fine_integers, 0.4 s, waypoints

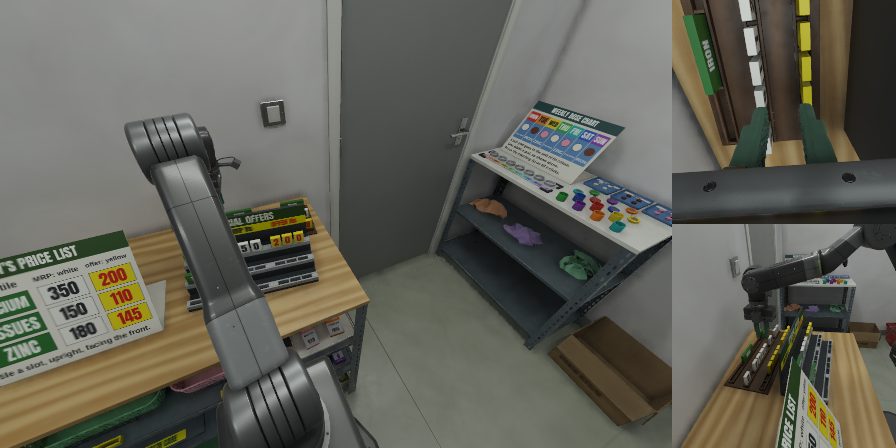R 740 29 177, -1 0 -100, -99 12 1, 26. Base. Camera -90 -34 733, 68 -31 -66, -41 -91 0
74023,2900,17716,20778,-23497,-133,2574,0,0,0

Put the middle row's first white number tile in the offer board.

77545,1498,8794,20808,-23533,-45,2574,-6,1,-2
